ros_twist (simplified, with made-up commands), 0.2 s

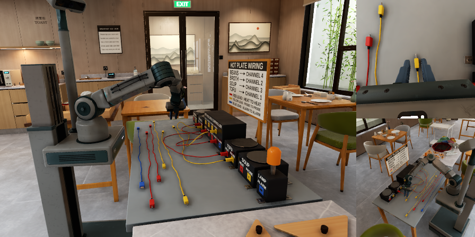R 463 395 77, -12 48 -87, 97 23 -1, 24. Base. Camera 433 -1094 441, 4 97 -24, 100 -5 -3

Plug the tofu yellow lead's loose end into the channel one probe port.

twist: {linear: {x: -0.007, y: 0.013, z: -0.026}, angular: {x: 0.00, y: 0.00, z: 0.03}}
gripper: {position: 0.024}
cmd_vel: {linear: {x: 0.000, y: 0.000}, angular: {z: 0.00}}
